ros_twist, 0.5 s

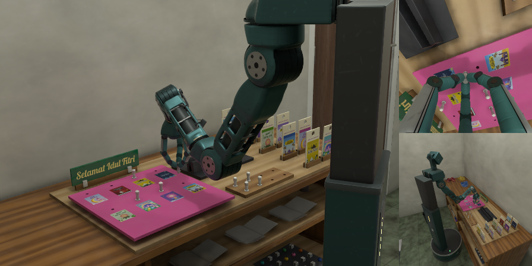R 466 -247 96, 0 0 -100, -25 97 0, 5, tips 0 -11 151, 10 6 151, -10 6 151. Base. Camera -239 1091 676, 40 -86 -30, -91 -41 -4

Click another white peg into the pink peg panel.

twist: {linear: {x: 0.192, y: 0.122, z: 0.005}, angular: {x: 0.00, y: 0.00, z: 0.23}}
gripper: {position: 0.014}
thumb: {thumb_x: 0.000, thumb_y: 0.000, thumb_z: 0.000}
index: {index_x: 0.000, index_y: 0.000, index_z: 0.000}
middle: {middle_x: 0.000, middle_y: 0.000, middle_z: 0.000}
cmd_vel: {linear: {x: 0.000, y: 0.000}, angular: {z: 0.000}}
